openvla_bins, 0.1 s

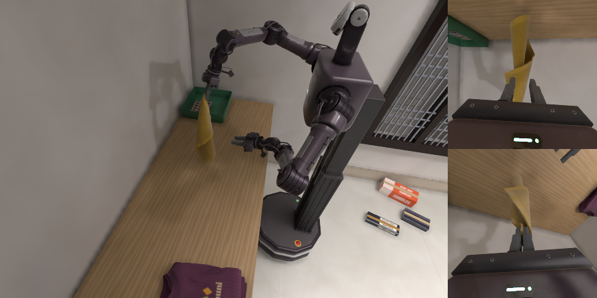R -90 -268 1173, -32 78 54, 29 62 -73, 3. L 61 -46 1235, -84 -11 53, -47 61 -63, 30. Base. Camera 1145, 2 -71 -70

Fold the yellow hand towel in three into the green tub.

128 129 126 122 135 134 0 127 126 128 127 123 123 76 128 128 128
